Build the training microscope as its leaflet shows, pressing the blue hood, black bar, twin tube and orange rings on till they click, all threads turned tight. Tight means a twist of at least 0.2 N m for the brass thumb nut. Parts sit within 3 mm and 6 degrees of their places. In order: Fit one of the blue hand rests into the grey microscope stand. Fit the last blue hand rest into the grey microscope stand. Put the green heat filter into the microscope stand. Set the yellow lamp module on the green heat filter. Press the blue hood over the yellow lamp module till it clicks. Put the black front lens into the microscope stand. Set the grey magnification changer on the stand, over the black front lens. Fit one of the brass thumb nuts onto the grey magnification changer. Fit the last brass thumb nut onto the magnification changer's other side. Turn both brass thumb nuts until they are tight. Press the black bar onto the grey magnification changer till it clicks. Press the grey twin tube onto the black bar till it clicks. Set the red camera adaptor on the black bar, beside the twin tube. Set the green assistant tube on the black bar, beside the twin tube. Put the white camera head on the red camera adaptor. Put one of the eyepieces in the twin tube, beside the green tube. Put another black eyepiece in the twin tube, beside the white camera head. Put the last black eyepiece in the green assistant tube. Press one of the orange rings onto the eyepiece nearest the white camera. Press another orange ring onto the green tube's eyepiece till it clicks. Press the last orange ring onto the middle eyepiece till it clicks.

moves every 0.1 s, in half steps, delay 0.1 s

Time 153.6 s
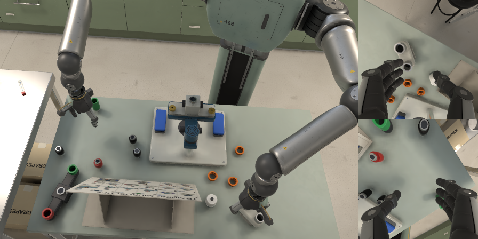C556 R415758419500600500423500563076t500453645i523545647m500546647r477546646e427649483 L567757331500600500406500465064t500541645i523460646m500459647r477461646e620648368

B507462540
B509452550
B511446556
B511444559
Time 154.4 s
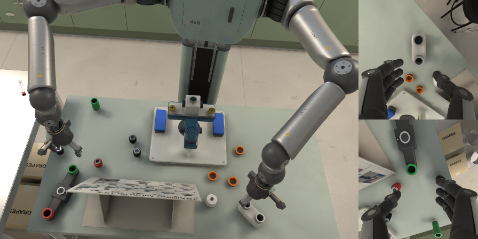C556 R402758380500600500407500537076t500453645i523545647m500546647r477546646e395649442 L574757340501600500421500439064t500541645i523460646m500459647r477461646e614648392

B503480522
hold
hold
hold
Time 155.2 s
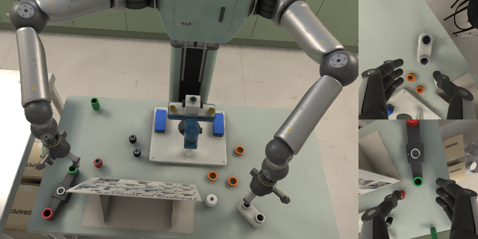C556 R402758372500600500405500532076t500453645i523545647m500546647r477546646e392649437 L576757342500600500424500434064t500541645i523460646m500459647r477461646e613648395

hold
hold
hold
R495508473 L506506487
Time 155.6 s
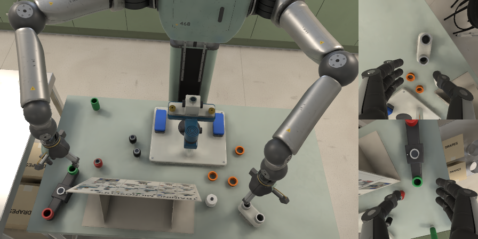C556 R402758373500600500405500532076t500453645i523545647m500546647r477546646e392649437 L575757342500600500424500435064t500541645i523460646m500459647r477461646e613648395

R485520444 L510516471
R480532421 L515530460
R480542417 L516540459
R488548438499498502500 L510542474
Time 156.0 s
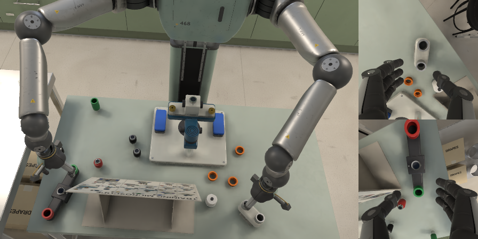C556 R398764359501600500405500532076t500453645i523545647m500546647r477546646e403655422 L577761335500600500425500434064t500541645i523460646m500459647r477461646e606653393

R493546468 L506538492e479546497
R497526492 L503520504
R499510502 L504508506
hold
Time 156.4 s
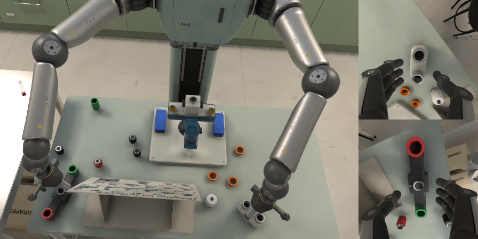C556 R397772352500600500405500532076t500453645i523545647m500546647r477546646e410661417 L578768333500600500424500435064t500541645i523460646m500459647r477461646e605659393

R503498504500500500500
R504498502
hold
R503500504 L501502503
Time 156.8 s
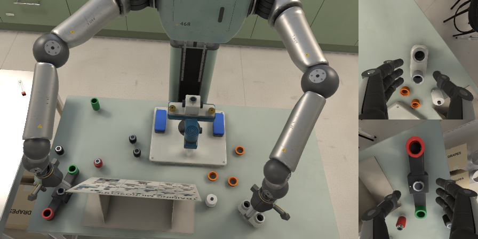C556 R397773352500600500405500532076t500453645i523545647m500546647r477546646e410661417 L578769333500600500424500434064t500541645i523460646m500459647r477461646e605659393

R503518504 L501520503499498502500
R503538504502500501500 L501540503500498504500
R501548503 L502548501
R502548501 L502548501
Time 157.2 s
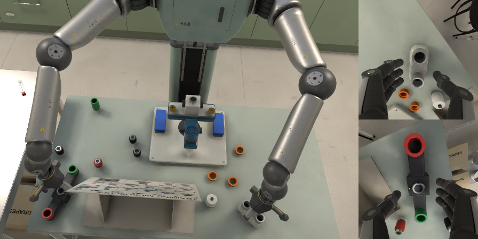C556 R397779352500600501405500531076t500453645i523545647m500546647r477546646e414667414 L578775333498600500425499434064t500541645i523460646m500459647r477461646e602665393

R501536503 L501536503
R502522505 L500522504
R502510505 L500510504
R503500504500500500500
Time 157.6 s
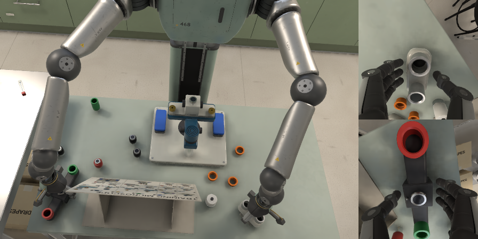C556 R397786352500600501405499531076t500453645i523545647m500546647r477546646e417672413 L578782332498600500425499434064t500541645i523460646m500459647r477461646e600669393

hold
Rt500501500i500498500m500499500r500498500 Lt500498500i500502500m500502500r500502500
Rt500504500i500495500m500495500r500495500 Lt500495500i500505500m500505500r500505500
Rt500508500i500491500m500492500r500491500 Lt500491500i500508500m500508500r500509500
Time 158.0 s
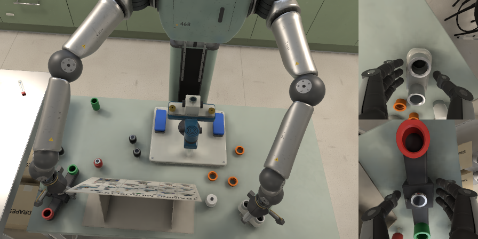C556 R397786352500600501405499531075t500453645i523545647m500546647r477545646e418673413 L578783332498600500425499434062t500540645i523461646m500460647r477461647e600669393

Rt500510500i500489500m500489500r500489500 Lt500489500i500510500m500510500r500511500
Rt500511500i500489500m500489500r500489500 Lt500488500i500511500m500511500r500511500
Rt500510500i500495500m500494500r500495500 Lt500496500i500502500m500503500r500501500
Rt500500499i500502500m500499500r500501500 Lt500491497i500503499m500503498r500505498
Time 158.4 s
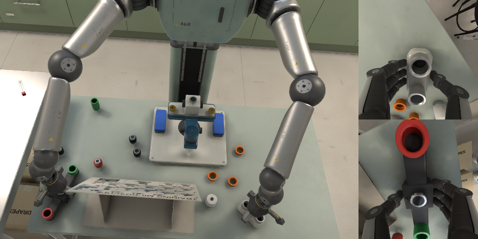C556 R397786352500600501405499532055t500462645i523535647m500535647r477535647e418673413 L578782333498600500425499434045t500532645i523470647m500470647r477470647e600669393

Rt500515497i500492499m500493499r500493499 Lt500475491i500511497m500511496r500513496
Rt500530491i500483497m500484497r500484497 Lt500463483i500520494m500520494r500521494
Rt500540484i500476494m500477494r500477494 Li500520494r500521494
Lt500463483i500523494m500522495r500523494
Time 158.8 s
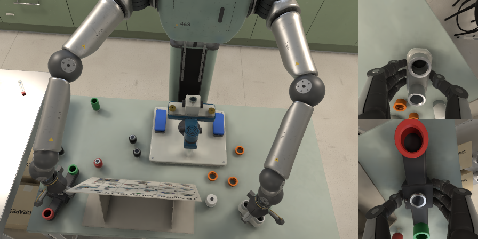C556 R397787352500600502405499531052t500464645i523534647m500534647r477534647e418673413 L578783332498600500425499434042t500529644i523470646m500470646r477470646e599669393

Rt500540484i500476494m500476494r500476494 Lm500522494
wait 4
R502494505
R501494507
hold
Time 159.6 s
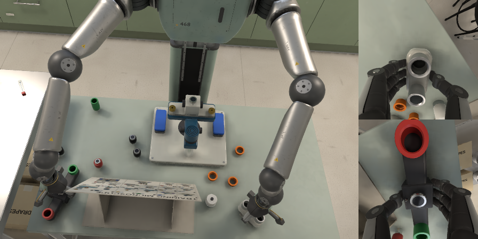C556 R397787352500600502405499531051t500465645i523534647m500534647r477534646e417672413 L578783332498600500425499434041t500529644i523470646m500470646r477470646e599669393

hold
hold
R503464504500504500500
R505432507500510500500
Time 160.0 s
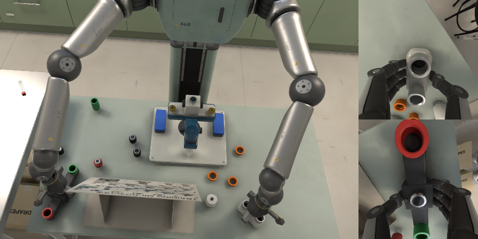C556 R397786353500600502405499532051t500465645i523534647m500534647r477534646e416670414 L578783332498600500425499434041t500529644i523470646m500470646r477470646e599669393

R511408514500516500500
R519396525500520500500 L502496505
R533394534500522500500
R546406542500524500500
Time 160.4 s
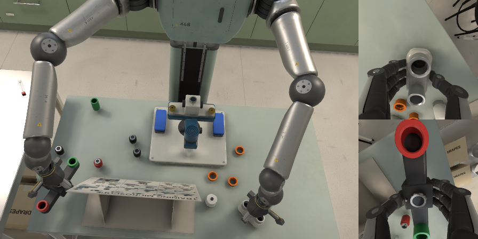C556 R399766356500600501410499544051t500465645i523534647m500534647r477534646e403655422 L578783332498600500425499434041t500529644i523470646m500470646r477470646e600669393

R559418549500524500500
R567426555500522500500
R574436558501522498500
R578444558501524498500
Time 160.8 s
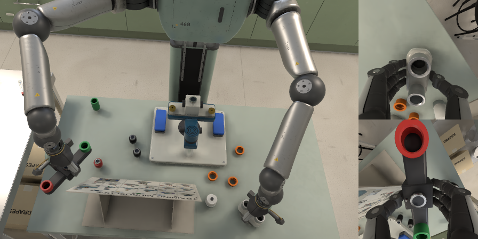C556 R412749366500600500419499559051t500465645i523534647m500534647r477534646e394648433 L578783333498600500425499434041t500529644i523470646m500470646r477470646e600669393

R581448557502524501500e495472511
R585452559502524501500e500464504
R589458559501524498500e504462500
R589462559501524498500e511466492
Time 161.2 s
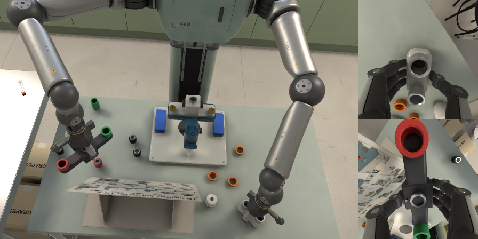C556 R430739378499600500432499573051t500465645i523534647m500534647r477534646e393641437 L578783333498600500425499434041t500529644i523470646m500470646r477470646e600669393

R589464559501522498500e517474484
R592466558501522498500e524462478
R592470558503524499500e534464467
R592470558502524501500e536470462
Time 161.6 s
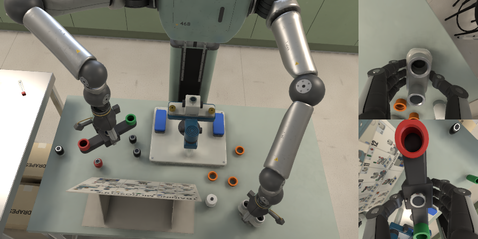C556 R450732391500600500446500584051t500465645i523534647m500534647r477534646e397634433 L578783333498600500425499434041t500529644i523470646m500470646r477470646e599669393

R595472557500522500500e547460458
R595474557501522498500e554456457
R595476555501524498500e561468452
R597478556501524498500e570476447
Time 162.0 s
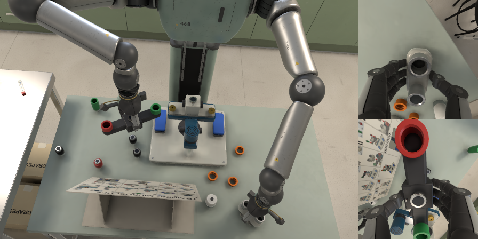C556 R470726403500600500462500592051t500465645i523534647m500534647r477534646e408626423 L578783333498600500425499434041t500529644i523470646m500470646r477470646e599669393

R595480555501524498500e576478448
R595480555501524498500e584478450
R597482556501524498500e595480451
R597484556500524500500e601480453
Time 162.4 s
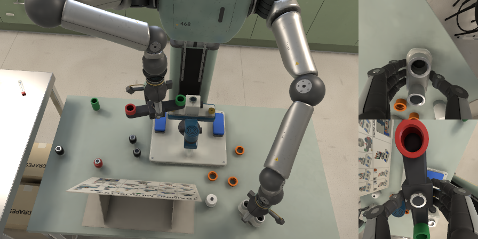C556 R491722414500600500479500598051t500465645i523534647m500534647r477534646e427620412 L578783333498600500425499434041t500529644i523470646m500470646r477470646e599669393

R595484555500522500500e608486461
R594488553501522498500e606490469
R589492550501522498500e604494477
R576498544501520498500e592500485
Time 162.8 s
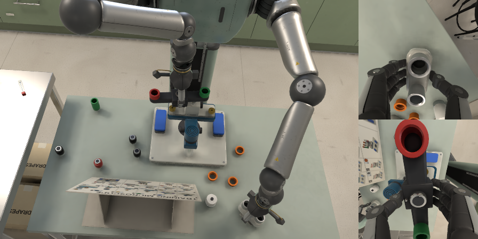C556 R512720425500600500496500600051t500465645i523534647m500534647r477534646e452617404 L578783333498600500425499434041t500529644i523470646m500470646r477470646e599669393

R550512529501514498500e562512488
R522524513e532524489
R505518504e510518494
R496508503e498506499
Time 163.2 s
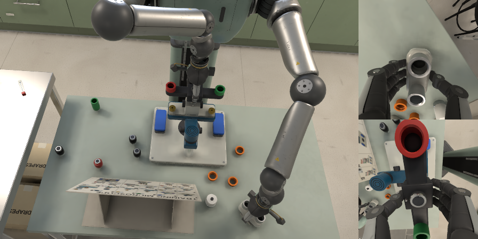C556 R522724430500600501504499600051t500465645i523534647m500534647r477534646e462620402 L579783333498600500425499434041t500529644i523470646m500470646r477470646e599669393

Re496504500
hold
R499496502
hold
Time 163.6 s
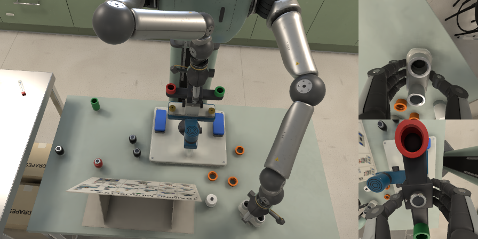C556 R521725430500600501504499600051t500465645i523534647m500534647r477534646e462621402 L578783333498600500425499434041t500529644i523470646m500470646r477470646e599669393

Li500523493r500524493
hold
R496498503
R495500502
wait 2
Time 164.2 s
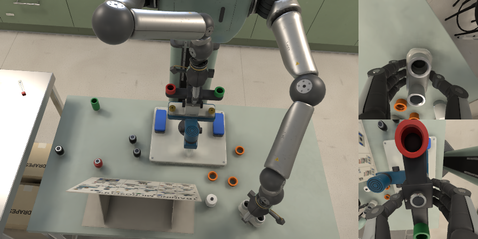C556 R521725430500600501504499600051t500465645i523534647m500534647r477534646e461621402 L578783333498600500425499434041t500529644i523470646m500470646r477470646e599669393

hold
R497498501500502500500
R496502500
R496506500501502498500
R497506501
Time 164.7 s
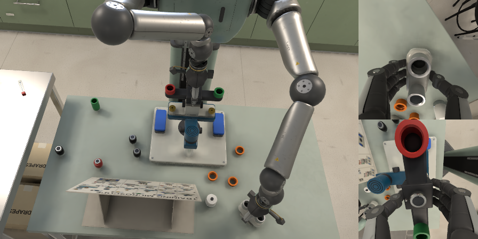C556 R521726429500600501505499600051t500465645i523534647m500534647r477534646e461622401 L578783333498600500425499434041t500529644i523470646m500470646r477470646e599669393

R498506504
R498504504
R499502502
R499502502
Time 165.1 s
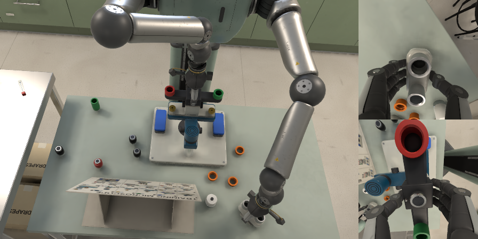C556 R520728429501600501506499600051t500465645i523534647m500534647r477534646e461623401 L578783333498600500425499434041t500529644i523470646m500470646r477470646e599669393

R498502504
hold
R499500502
hold
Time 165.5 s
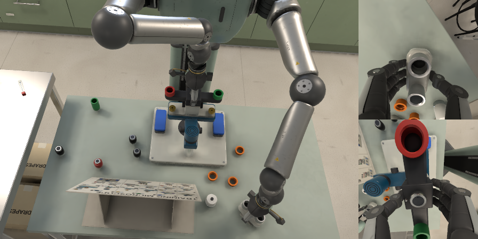C556 R521728430501600501506499600051t500465645i523534647m500534647r477534646e461624401 L578783333498600500425499434041t500529644i523470646m500470646r477470646e599669393

hold
hold
R499502502
R499508502
R499512502
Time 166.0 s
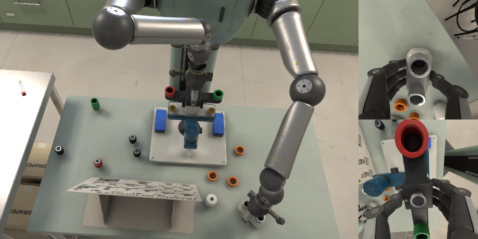C556 R521729430501600501506499600051t500465645i523534647m500534647r477534646e461625400 L578783333498600500425499434041t500529644i523470646m500470646r477470646e599669393

R499516502
R499520502
R499524502
R499524502
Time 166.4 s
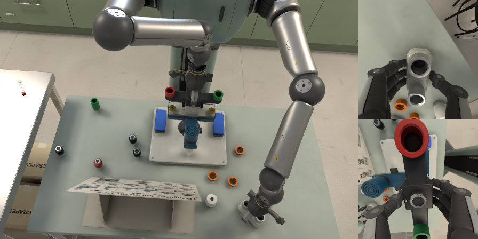C556 R521730430501600501505499600051t500465644i523534646m500534646r477534646e461625400 L578783333498600500425499434041t500529644i523470646m500470646r477470646e599670393

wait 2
R497514501
R497506501
R499498502
R499490502
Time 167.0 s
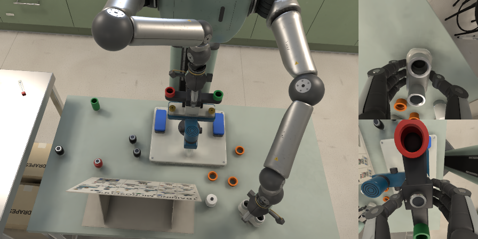C556 R521730430501600502505498600051t500465644i523534646m500534646r477534646e461625400 L578783333498600500425499434041t500529644i523470646m500470646r477470646e599670393

R499490502
hold
hold
R499494502
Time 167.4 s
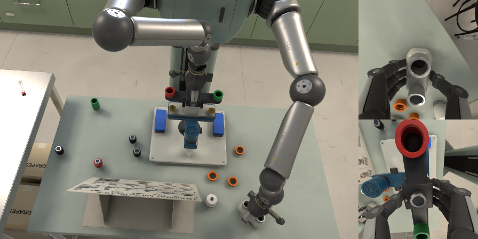C556 R521730430501600502506498600051t500465644i523534647m500534647r477534646e461625400 L579783332498600500425499434041t500529644i523470646m500470646r477470646e599669393

R499498502t500531490i500482496m500482496r500482496
Rt500511498i500494499m500494499r500494499
Rt500499500i500501500m500501500r500501500
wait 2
Rt500499500i500501500m500501500r500501500 Lt500464484i500524492m500521494
Rt500498500i500502500m500502500r500502500
Rt500493500i500507500m500507500r500506500
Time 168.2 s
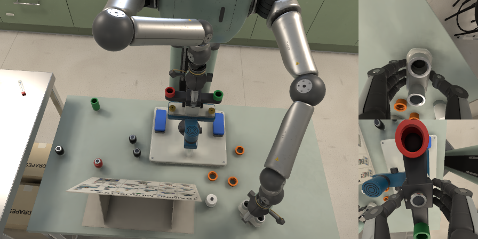C556 R521729429501600501506499600058t500462645i523537647m500537647r477537646e461625400 L578783333498600500425499434041t500529644i523470646m500470646r477470646e599669393

Rt500492500i500508500m500508500r500508500
Ri500506500m500505500r500506500
Ri500502500r500503500
hold
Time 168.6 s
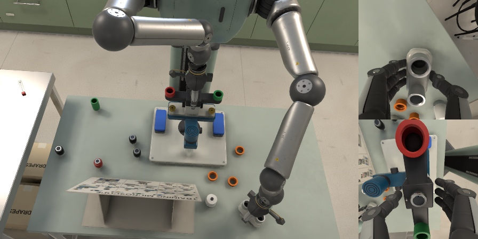C556 R521729429501600501506499600071t500455645i523544647m500544647r477544647e461625400 L578783333498600500425499434041t500529644i523470646m500470646r477470646e599669393

R498494504
R498472504e491478509
R496446503t500502500i500499500m500498500r500498500e482458518
R491434500t500506500i500495500m500495500r500495500
R483434494i500492500
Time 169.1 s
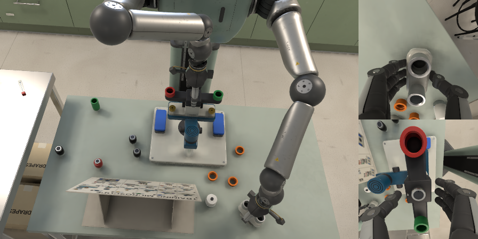C556 R520721429501600501505499600070t500455645i523544647m500543647r477543647e458617404 L578783333498600500425499434041t500529644i523470646m500470646r477470646e599669393

R456448481t500505500i500495500m500495500r500495500
R427462467t500505500i500495500m500495500r500495500
R409478458t500505500i500496500m500495500r500495500
R407492454499500502500i500497500m500498500r500498500e393508537
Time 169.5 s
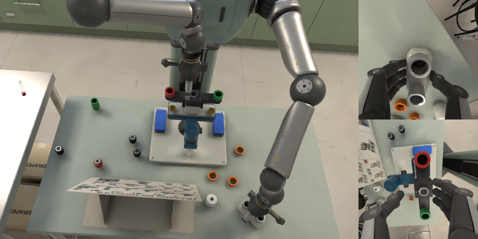C556 R509711424501600501506499600058t500461645i523537647m500537647r477537647e437614410 L578783333498600500425499434041t500529644i523470646m500470646r477470646e599669393

R407502454t500514498i500492499m500493499r500493499e401510543
R407508457t500501500i500499500m500499500r500499500e413500551
R408514455r500499500e422504551
R410518456e427522545
